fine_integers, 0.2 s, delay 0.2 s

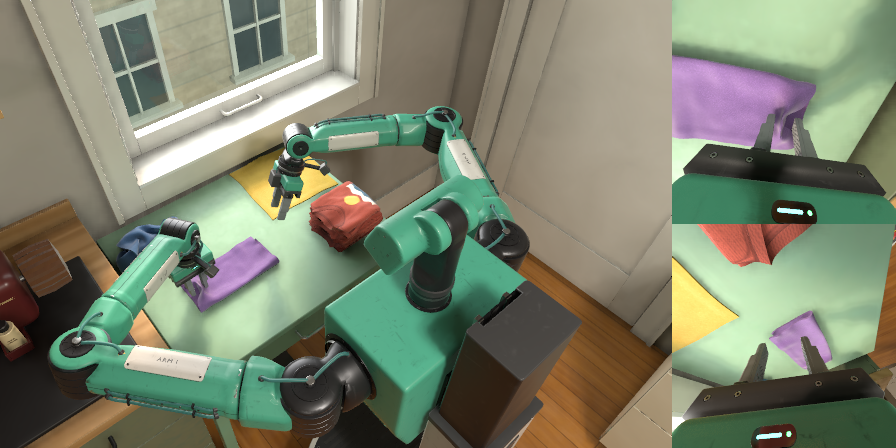R 608 -52 883, 0 37 -93, -94 31 13, 49. L 593 223 786, 0 -2 -100, -3 100 -2, 27. Base. Camera -249 470 1912, 51 -44 -74, -64 -77 1
60838,-5165,88280,-16683,23567,4626,4917,59301,22334,78603,538,-31391,359,2653,0,0,0

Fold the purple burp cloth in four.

60853,-5176,88255,-16682,23574,4630,4917,59333,23601,79027,541,-31338,1291,3958,14,-10,1
